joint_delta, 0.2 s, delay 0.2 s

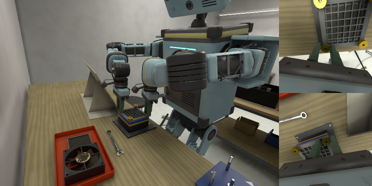R joints 96 31 -102 114 80 -79 84, 376 -106 92, 0 0 -100, 0 -100 0, 30. L joints 98 8 -105 120 -101 78 -79, 259 -16 94, 0 0 -100, -20 -98 0, 30. Torso joints 504. Base. Camera 628 527 432, -47 -82 -34, -88 47 8

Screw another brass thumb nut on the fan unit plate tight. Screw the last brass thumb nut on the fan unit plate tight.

R519497475499510520021500 L462509529500482538972500
